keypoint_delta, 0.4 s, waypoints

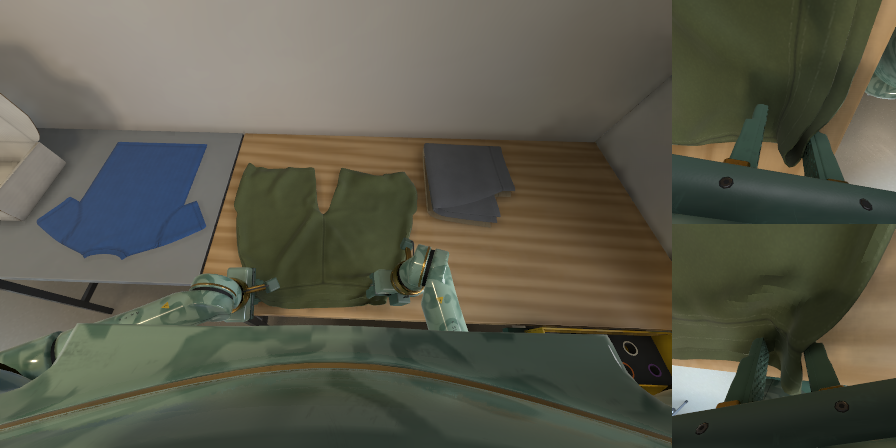R 105 650 162, -32 95 1, 95 32 5, 32. L -200 651 169, 9 95 31, 1 31 -95, 31. Base. Camera 1453, 0 87 49, 100 0 0

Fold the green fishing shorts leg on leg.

R512491500489497499515505501 L495492488501504485500495514
